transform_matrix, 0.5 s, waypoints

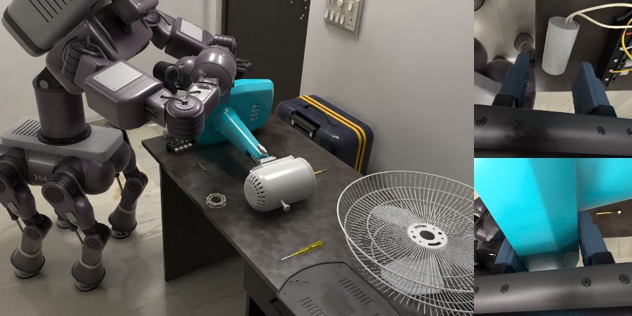R 628 -13 195, -8 9 -99, 69 -72 -12, 52. L 446 8 63, 7 -8 -99, 65 -75 11, 50. Camera 998 -1502 893, -17 84 -52, 97 22 4
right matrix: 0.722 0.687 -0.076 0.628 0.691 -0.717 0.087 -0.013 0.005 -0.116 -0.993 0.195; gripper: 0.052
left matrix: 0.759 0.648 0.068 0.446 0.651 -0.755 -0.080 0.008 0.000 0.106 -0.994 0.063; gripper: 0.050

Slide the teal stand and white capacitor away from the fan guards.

right matrix: 0.721 0.688 -0.084 0.608 0.693 -0.714 0.097 0.009 0.006 -0.128 -0.992 0.195; gripper: 0.045
left matrix: 0.759 0.647 0.071 0.444 0.651 -0.755 -0.079 0.009 0.003 0.106 -0.994 0.063
